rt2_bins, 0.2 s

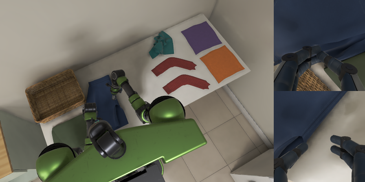R 514 -93 110, 1 0 -100, 64 -77 0, 45, tips 0 -32 145, 12 30 146, -12 30 146. L 433 131 98, 30 -13 -95, -67 67 -30, 0, tips 0 3 144, 12 -5 146, -12 -5 146. Base. Camera -54 -60 1560, 34 -12 -93, -41 -91 -3

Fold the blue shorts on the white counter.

0 121 131 127 129 121 147 164 128 128 128 128 128 128 128 128 128 124 130 127 136 135 104 255 128 128 128 128 128 128 128 128 128 128 128 128
